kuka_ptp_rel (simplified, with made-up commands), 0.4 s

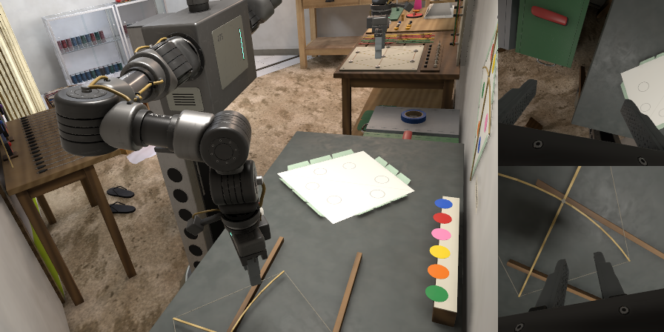R joints 122 80 -133 100 -78 4 70, 386 -593 157, 0 1 -100, -62 78 1, 34. L joints 128 38 -128 99 -73 27 146, 532 342 313, 0 0 -100, 0 -100 0, 110. Torso joints 753. Base. Camera 651 -1077 713, -38 78 -50, 92 36 -14

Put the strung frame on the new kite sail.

R: PTP_REL {A1 -7.32, A2 2.42, A3 1.15, A4 -9.75, A5 5.23, A6 -0.06, A7 22.48}
